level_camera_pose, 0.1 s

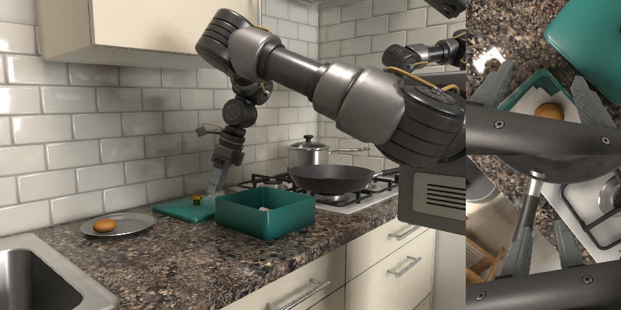R 503 148 1218, 0 100 0, -31 0 95, 28. L -51 219 994, -33 94 4, 23 3 97, 72. Camera 324, 0 13 99, 100 2 0
R626537555500600500469500595028 L487555499467594504523503597072

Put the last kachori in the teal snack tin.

L473556496458591500510504599072
